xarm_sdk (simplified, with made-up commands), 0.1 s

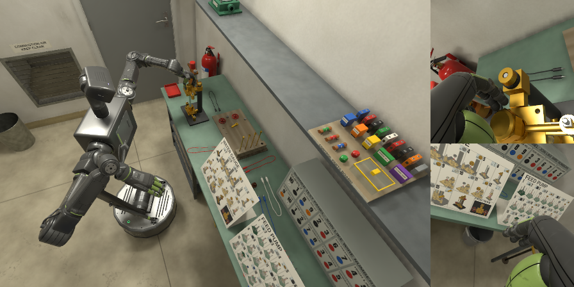R 304 -314 1205, -1 0 -100, 100 1 -1, 96, tips 15 -12 123, 21 106 124, 4 106 125, -13 107 122, -28 104 102. L 361 506 1104, -2 0 -100, -63 -78 1, 54, tips 15 -12 124, 23 -81 126, 7 -81 125, -10 -40 66, -21 -39 59. Base. Camera 585 -732 2114, -1 60 -80, 100 7 4
right.set_servo_cartesian([303.9, -314.1, 1205.2, -179.7, 0.2, 90.3])
right.set_gripper_position(850)
right.move_thumb(15.0, -12.1, 123.1)
right.move_index(21.1, 105.7, 124.2)
right.move_middle(4.0, 106.3, 125.3)
right.move_ring(-12.5, 106.7, 121.6)
right.move_little(-28.1, 104.4, 102.2)
left.set_servo_cartesian([361.4, 506.5, 1103.9, 179.6, 0.8, -38.7])
left.set_gripper_position(476)
left.move_thumb(15.1, -12.3, 124.5)
left.move_index(23.5, -81.3, 125.8)
left.move_middle(6.8, -80.9, 125.0)
left.move_ring(-9.6, -40.3, 65.5)
left.move_little(-21.0, -39.5, 59.3)
base.move(0.0, 0.0, 0.0)

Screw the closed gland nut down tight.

right.set_servo_cartesian([303.6, -314.1, 1205.3, -179.6, 0.2, 90.3])
right.move_thumb(14.9, -12.0, 123.1)
left.set_servo_cartesian([361.0, 506.0, 1104.2, 179.7, 0.8, -38.8])
left.set_gripper_position(463)
left.move_thumb(15.0, -14.8, 124.5)
left.move_index(23.5, -78.7, 125.8)
left.move_middle(6.8, -78.4, 125.0)
left.move_ring(-9.6, -40.2, 65.4)
left.move_little(-20.7, -39.4, 59.2)
base.move(0.0, -0.2, 0.0)
